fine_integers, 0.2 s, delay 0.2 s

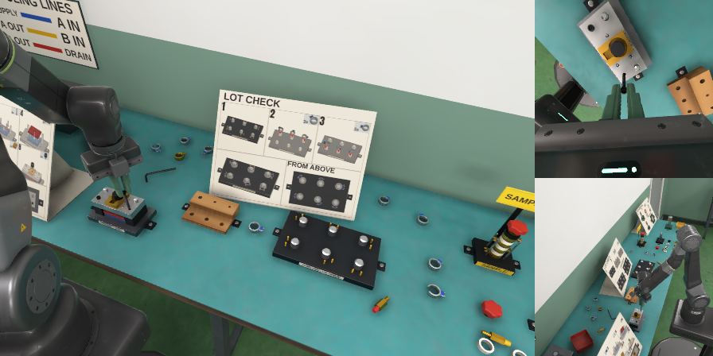R 380 78 135, 0 0 -100, 88 -47 0, 8. Base. Camera -40 -415 716, 70 23 -68, 36 -93 5
37972,7824,13479,-26892,-16171,49,841,0,0,0

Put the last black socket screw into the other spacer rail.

38039,7833,12709,-26894,-16173,23,43,3,-6,-2
